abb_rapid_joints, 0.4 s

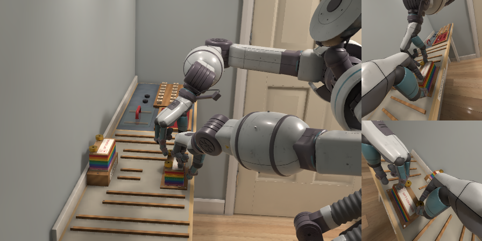R joints 126 26 -89 112 60 -67 57, 695 139 79, -1 4 -100, 82 57 1, 9, tips 24 37 154, 24 77 155, 9 55 87. L joints -25 102 52 122 115 -28 -28, 641 251 68, 13 -26 -96, -56 78 -29, 16, tips 22 -32 153, 23 -84 155, 9 -54 93. Torso joints 283. Base. Camera 616 1489 681, 3 -94 -35, -100 -5 4
T_ROB_R: MoveAbsJ [125.9,26.1,-88.9,111.6,60.5,-66.7,57.4], vmax, fine, tool0;
T_ROB_R: g_MoveTo 8.9;
T_ROB_R: Set_thumb [23.9,36.9,154.0];
T_ROB_R: Set_index [24.1,77.1,155.4];
T_ROB_R: Set_middle [8.7,55.4,86.8];
T_ROB_L: MoveAbsJ [-25.2,101.9,52.2,122.2,114.8,-28.4,-28.0], vmax, fine, tool0;
T_ROB_L: g_MoveTo 16.5;
T_ROB_L: Set_thumb [21.6,-32.1,152.9];
T_ROB_L: Set_index [22.7,-83.8,154.6];
T_ROB_L: Set_middle [8.6,-54.1,93.3];
Set_torso [283.3];
Set_base [0.0,0.0,0.0];

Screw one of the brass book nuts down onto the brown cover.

T_ROB_R: MoveAbsJ [125.9,26.1,-88.9,111.6,60.5,-66.8,57.4], vmax, fine, tool0;
T_ROB_R: g_MoveTo 14.9;
T_ROB_R: Set_thumb [18.8,33.2,153.0];
T_ROB_R: Set_index [27.5,80.8,154.6];
T_ROB_R: Set_middle [8.7,55.3,86.9];
T_ROB_L: MoveAbsJ [-25.2,102.1,51.9,122.1,114.3,-28.6,-27.6], vmax, fine, tool0;
T_ROB_L: g_MoveTo 15.8;
T_ROB_L: Set_thumb [21.7,-31.9,153.0];
T_ROB_L: Set_index [22.7,-82.1,154.8];
T_ROB_L: Set_middle [7.9,-54.0,92.7];
